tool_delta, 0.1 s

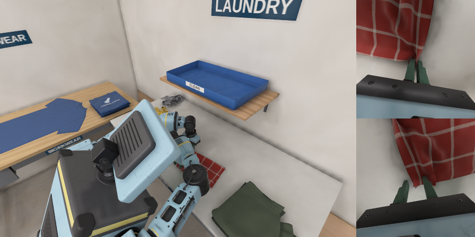R -48 844 682, 12 99 -5, 75 -12 -65, 36. L 42 845 797, 4 99 -10, -75 9 65, 7. Base. Camera 860, -3 59 80, 100 6 0

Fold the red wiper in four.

R501500503499500500494 L499501504499500500499 B500500500
